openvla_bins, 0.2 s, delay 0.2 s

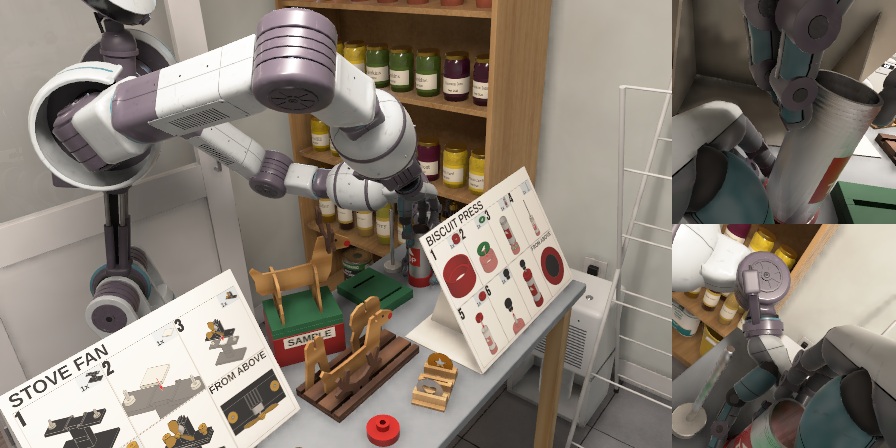R 197 20 1410, 9 88 47, 60 -43 68, 57, tips 21 20 153, 34 96 155, 9 97 155. L 214 124 1473, -39 90 -19, -80 -23 56, 33, tips 22 -21 153, 22 -94 155, 9 -56 79. Base. Camera 840, -8 -88 -47

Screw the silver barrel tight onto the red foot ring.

128 128 128 128 128 128 110 128 131 128 128 125 128 128 124 128 128 128 128 128 128 128 39 128 128 128 128 128 128 128 128 128 128 128 128
